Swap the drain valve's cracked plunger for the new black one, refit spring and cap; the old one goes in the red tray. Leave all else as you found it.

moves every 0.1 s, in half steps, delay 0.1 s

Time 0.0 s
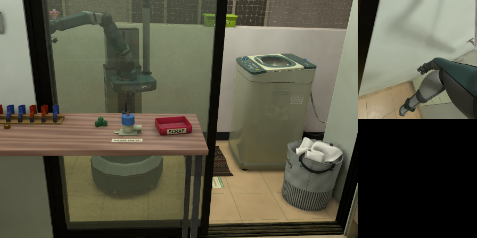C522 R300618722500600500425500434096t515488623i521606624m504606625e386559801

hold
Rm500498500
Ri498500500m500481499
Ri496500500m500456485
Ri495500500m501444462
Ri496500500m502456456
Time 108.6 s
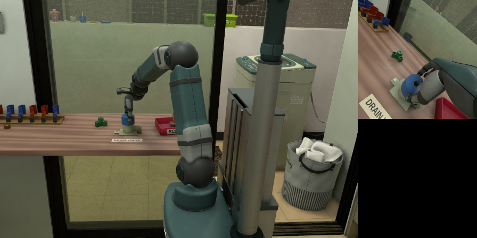C522 R452642596486599496471500596034t514513624i517578626m506545563e508555499

hold
hold
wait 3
R499496498500506504500t506533492
R499498498499512509500
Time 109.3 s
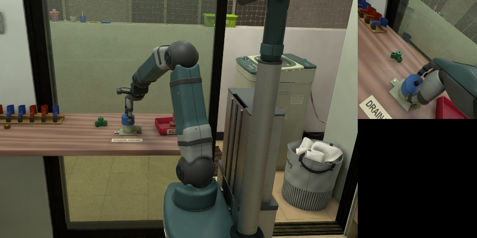C522 R452642596485599496473500596034t514513624i517578626m506545563e508555499

R502498499499516513500
R502498499498520516500
R502498499498520516500
R501498497499514513500t507533492
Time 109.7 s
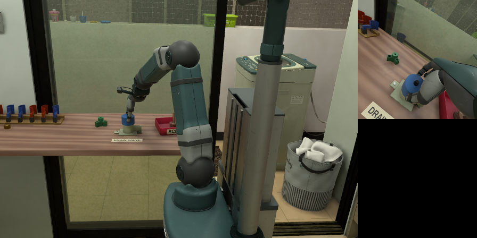C522 R452642596474597496487500599033t515513624i517578626m506545563e509554498

R499496498500508506500
hold
hold
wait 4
R499498498500506506500
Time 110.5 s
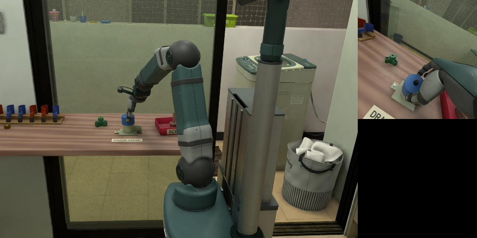C522 R452642595472596497490500599033t515513624i517578626m506545563e509554498

R499498498500512511500
R501498497500518517500
R502498499499522520500
R502498499499520520500t508532492i502466490
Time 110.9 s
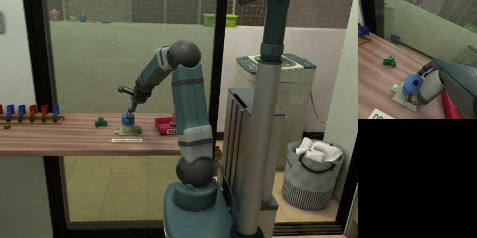C522 R452642595465594499498500600033t515513624i517578626m506545563e510554497

R501498497502514514500
R501498497501508508500
hold
hold
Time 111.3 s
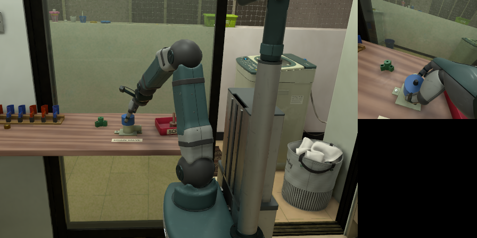C522 R452642595456590503508501600033t515513624i513578625m506545563e510553496

hold
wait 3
R502498499498506505500
R502498499496514510500
R504498498494520517500
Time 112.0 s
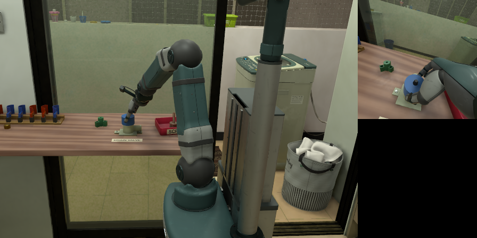C522 R452642595454589503510502599034t515513624i513578625m506545563e510553496

R504500498491524521500
R503500497493522520500
R503500497495516515500
R503500497495510509500
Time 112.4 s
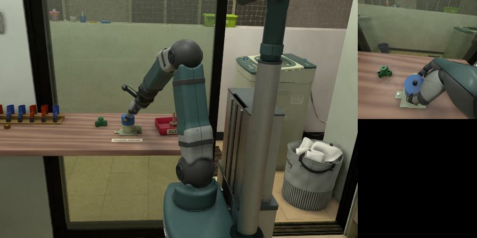C522 R452642596443582508524507597034t512513624i514578625m506545563e511553495

hold
R501498497t513533493i504467491
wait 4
Rt507518498i501483497
Rt500500499i500500501
Rt500498500i500502500
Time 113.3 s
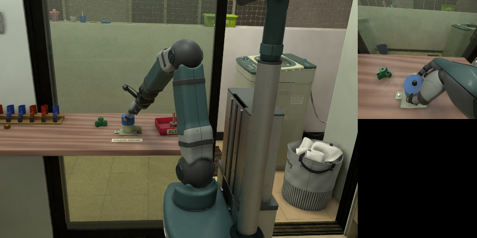C522 R453642596442581509526508596035t512512624i515578626m506545563e511553495

Rt501496500i500504500
Rt502491500i500509499m500499503
Rt503493500i500511499m500500506
R499500498500500500500t502496500i500506500m500500506
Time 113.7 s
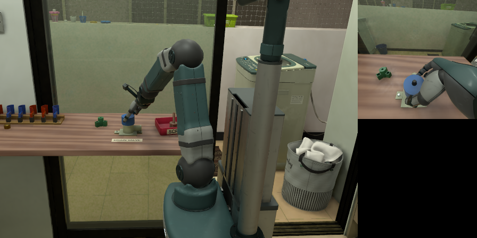C522 R453642595441581508527510596044t513506624i515585626m506544564e511553495

Rt502501500i500501500m500500506
R498500501498496496500m500499505
R497500503497490488500m500499505
R497498503497478476500
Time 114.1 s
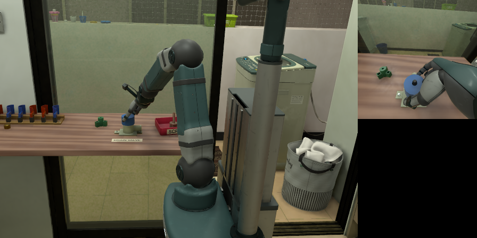C522 R452642595444583506524509597046t515505624i515588625m506543573e511553495

R494496502497466465500
R493496503498458462500
R491498504501452461500
R490496502504448462500
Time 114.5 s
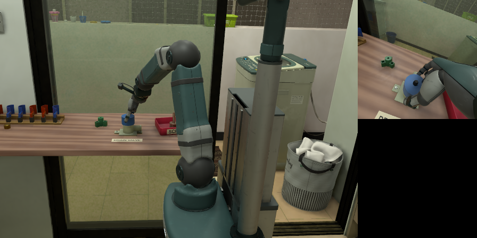C522 R452642595470595491495507600046t515505624i515588625m506543574e508555499

R492498501507448465500
R493498499511448468500
R492498497514446471500
R492498497518446471500
